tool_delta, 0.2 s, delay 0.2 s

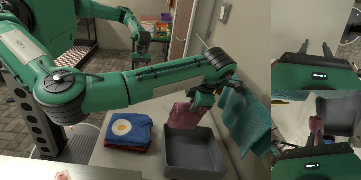R 215 365 455, 0 94 34, -3 34 -94, 14. L 46 458 891, -2 98 -21, -99 0 10, 50. Base. Camera 571, 1 55 84, 100 -3 0

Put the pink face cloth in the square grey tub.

R507530507500503509494 L500500500500500500500 B500500500
